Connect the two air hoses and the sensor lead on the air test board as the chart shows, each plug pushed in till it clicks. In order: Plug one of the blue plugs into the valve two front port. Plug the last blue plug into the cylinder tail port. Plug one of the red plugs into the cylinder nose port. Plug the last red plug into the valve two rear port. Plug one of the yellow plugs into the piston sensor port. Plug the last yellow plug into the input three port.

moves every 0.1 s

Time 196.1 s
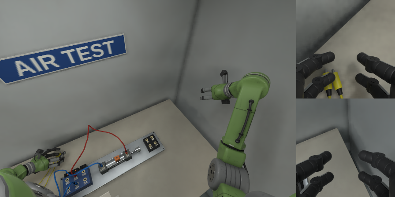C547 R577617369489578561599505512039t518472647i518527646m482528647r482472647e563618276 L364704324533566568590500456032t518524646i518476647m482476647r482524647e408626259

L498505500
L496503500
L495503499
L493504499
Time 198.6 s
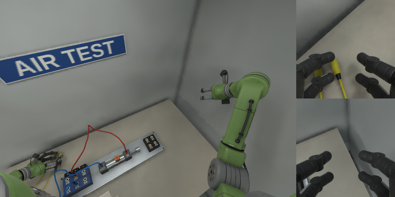C547 R577617369489578561599505512039t518472647i518527646m482528647r482472647e563618276 L362704319533566568590500457032t518524646i518476647m482475647r482524647e407626257

hold
hold
L499503503t500499500i500503499m500503499r500497499
L497507506500501500500t500495499i500509498m500509498r500491498
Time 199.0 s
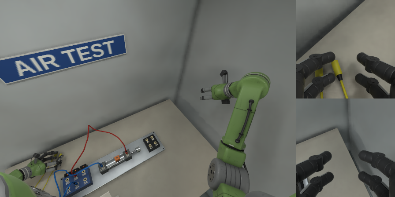C547 R577617369489578561599505512039t518472647i518527646m482528647r482472647e563618276 L362705320533566568590500456030t518523646i518477646m482477646r482522646e406626258

L497507509t500499499i500503499m500502499r500497499
L499505509t500495498i500507498m500507498r500492498
L500503509t500501501i500497501m500497501r500504501
L501501507r500504501
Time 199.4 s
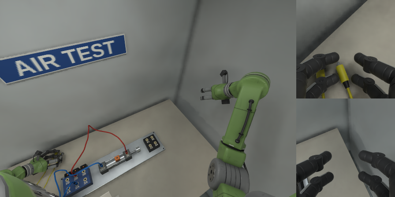C547 R577617369489578561599505512039t518472647i518527646m482528647r482472647e563618276 L361707324534566567590500456023t518520646i518481646m482482645r482519646e403625260

Lm500494502
Lm500495502
hold
hold
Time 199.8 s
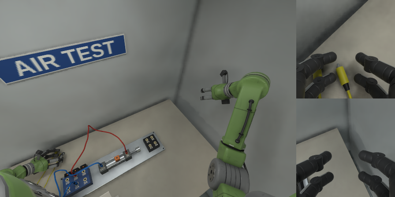C547 R577617369489578561599505512039t518472647i518527646m482528647r482472647e563618276 L361707324533566567590500456027t518522647i518479646m482478647r482522646e402625261

hold
hold
L499500500t500497500i500502500m500502500r500498500
Lt500495500i500504500m500505500r500496500
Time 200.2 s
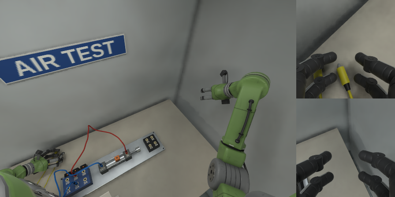C547 R577617369489578561599505512039t518472647i518527646m482528647r482472647e563618276 L361707324533566567590500456025t518520647i518480646m482479647r482521646e402624261

L499500500t500495500i500504500m500505500
Lt500495500i500504500m500505500r500496500
Lt500495500i500504500m500506500r500496500
Lt500495500i500504500m500506499r500496500
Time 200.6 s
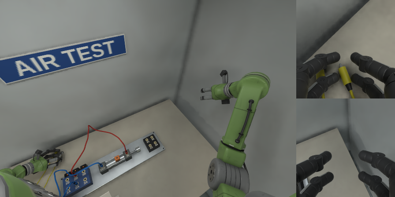C547 R577617369489578561599505512039t518472647i518527646m482528647r482472647e563618276 L361707324533566568590500456013t518513647i518484646m482484647r482516646e401624261

Lt500495500i500504500m500507499r500496500
Lt500495500i500504500m500506499r500496500
Lt500495500i500505500m500501500r500501500
L502500499t500495500i500505500
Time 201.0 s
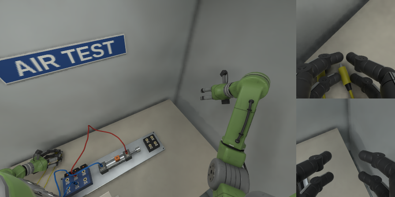C547 R577617369489578561599505512039t518472647i518527646m482528647r482472647e563618276 L361707324533566567590500456002t518507647i518490646m482485647r482515647e401624261

Lt500496500i500505500
Li500505500
Lt500499499i500502499m500503499r500498499
Lt500492496i500511495m500513495r500489496
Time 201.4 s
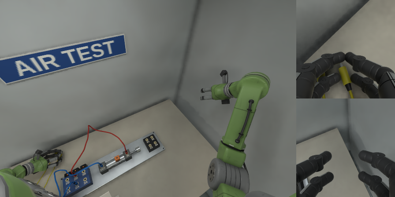C547 R577617369489578561599505512039t518472647i518527646m482528647r482472647e563618276 L361707324533566567590500456000t518505647i518492647m482486647r482515646e401624261

Lt500483491i500523487m500525488r500476489
Lt500476485i500533478m500535479r500466481
Lt500475484i500534476m500535478r500466480
Lt500476484i500534476r500467480
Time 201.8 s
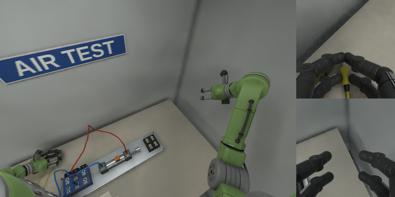C547 R577617369489578561599505512039t518472647i518527646m482528647r482472647e563618276 L361707324533566567590500456000t518503646i518493646m482489646r482512645e401624261

hold
hold
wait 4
L501489499499501501500
L501476499498503502500
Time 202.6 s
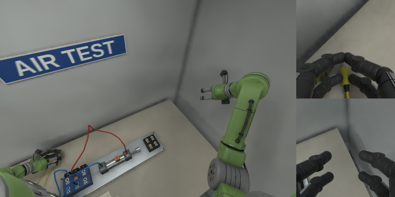C547 R577617369489578561599505512039t518472647i518527646m482528647r482472647e563618276 L361705324533567566589500455000t518503645i518493646m482489646r482512645e403624261

L501460500496506503500
L503450500495507503500
L507444500494508504500
L510443500494509504500
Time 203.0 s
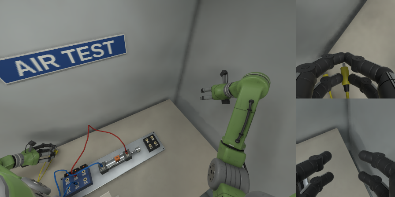C547 R577617369489578561599505512039t518472647i518527646m482528647r482472647e563618276 L363684324535574557584501446000t518503645i518493646m482489646r482512645e409620261

L514442502494509503500
L518444503494509503500
L525448506494509503500
L531452509494510503500
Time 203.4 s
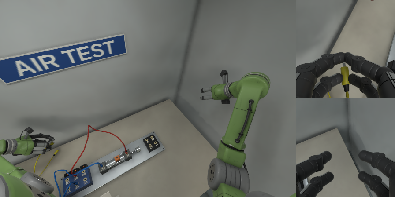C547 R577617369489578561599505512039t518472647i518527646m482528647r482472647e563618276 L371663326537581546578501437000t518503645i518493646m482489646r482512645e416611262

L538458513494510504500
Re500499500 L542462517495510504500e520492507
Re500498500 L545466519495511504500e518500509
L546470520495511505500
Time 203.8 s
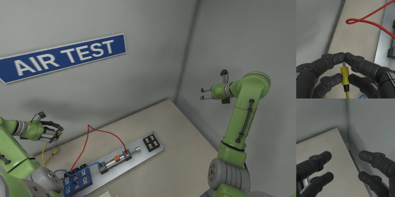C547 R577617369489578561599505512039t518472647i518527646m482528647r482472647e563617275 L388647333536587534568501427000t518503645i518493646m482489646r482512645e424606264

L548474522496511505500
L549477523496511505500
Re501503503 L550480524496511505500
L551483525496511505500
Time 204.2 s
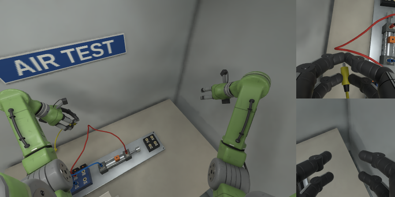C547 R577617369489578561599505512039t518472647i518527646m482528647r482472647e563618276 L408638343532592524556502417000t518503645i518493646m482489646r482512645e432602268

L551486526496511505500
L551489526497511505500
L551490526497511505500
L549491526497510505500
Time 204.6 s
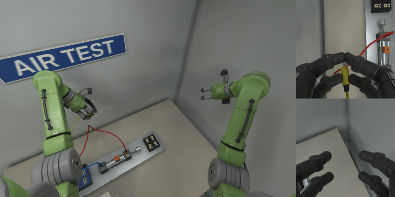C547 R577617369489578561599505512039t518472647i518527646m482528647r482472647e563618276 L429634354527595514542501409000t518503645i518493646m482489646r482512645e438599275

L544493523497509505500
L537495519498507504500
L526496513499505503500
L517496508500503502500
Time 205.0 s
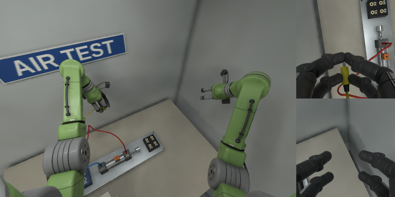C547 R576617369489578561599505512039t518472647i518527646m482528647r482472647e563618275 L442632361523597508533500406000t518503645i518493646m482489646r482512645e442596283

L508498502500502501500
L502499499
hold
hold
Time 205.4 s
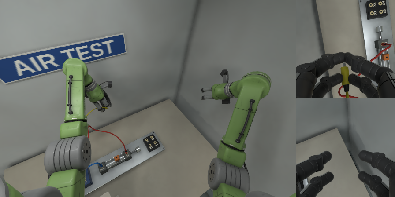C547 R577617369489578561599505512039t518472647i518527646m482528647r482472647e563618276 L444632362522597507532500405000t518503645i518493646m482489646r482512645e443595285

hold
hold
hold
L499500499
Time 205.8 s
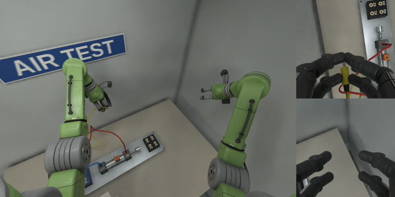C547 R577617369489578561599505512039t518472647i518527646m482528647r482472647e563618276 L444632362522597508532500405000t518503645i518493646m482489646r482512645e443595285

hold
hold
hold
hold
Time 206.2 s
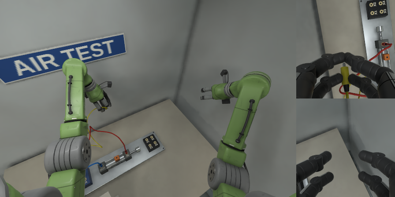C547 R577617369489578561599505512039t518472647i518527646m482528647r482472647e563618276 L444632362522597508532500405000t518503645i518493646m482489646r482512645e443595285

hold
hold
B499500501
B495494506
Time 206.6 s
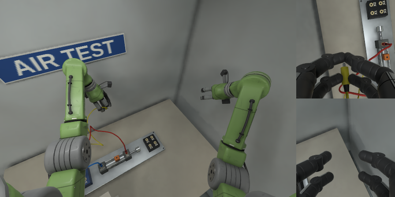C547 R577617369489578561599505512039t518472647i518527646m482528647r482472647e563618275 L444632362522597508532500405000t518503645i518493646m482489646r482512645e443595285

B487484515
B478472525
B470463533
B465455539
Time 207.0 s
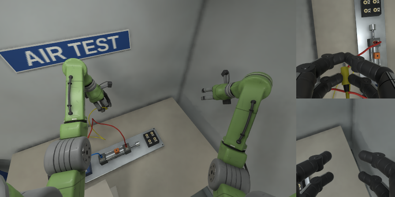C547 R578617368489578561599505512039t518472647i518527646m482528647r482472647e563618274 L445632361523597507532500405000t518503645i518493646m482489646r482512645e444595285

B462450544
B461449546
B463451544
B466456540
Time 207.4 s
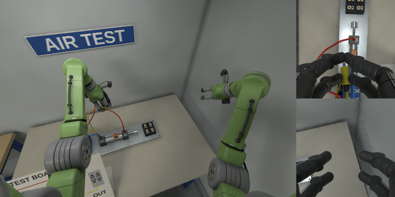C546 R576617370488578561599505512039t518472647i518527646m482528647r482472647e560618278 L443632363522597508532500405000t518503645i518493646m482489646r482512645e441595289

B471462534
B477471527
B486482517
hold
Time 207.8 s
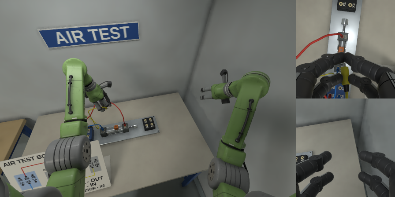C546 R576617370488578561599506512039t518472647i518527646m482528647r482472647e561618278 L443632363522597508532500405000t518503645i518493646m482489646r482511645e441596287

L496501501
hold
hold
hold
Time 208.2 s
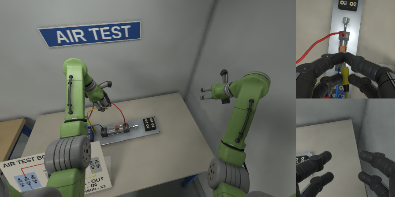C547 R577617369489579561599505512039t518472647i518527646m482528647r482472647e564618275 L444633362523597507532500405000t518503645i518493646m482489646r482511645e444595284

hold
hold
hold
hold
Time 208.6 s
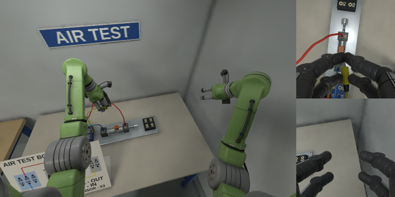C547 R576617369488578561599505512039t518472647i518527646m482528647r482472647e562618276 L443632362522597508532500405000t518503645i518493646m482489646r482511645e443595285

hold
hold
hold
hold
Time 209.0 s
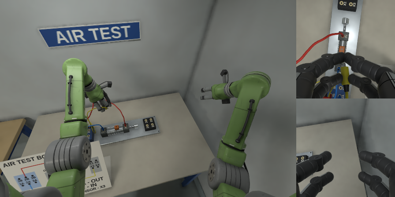C547 R577617369489578561599505512039t518472647i518527646m482528647r482472647e563618275 L444632362522597507532500405000t518503645i518493646m482489646r482511645e443595284

hold
hold
hold
hold
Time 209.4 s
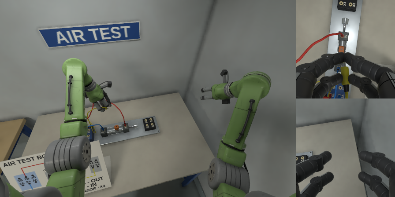C547 R577617369489578561599505512039t518472647i518527646m482528647r482472647e563618276 L444632362522597508532500405000t518503645i518493646m482489646r482511645e443595285

hold
hold
hold
hold
hold
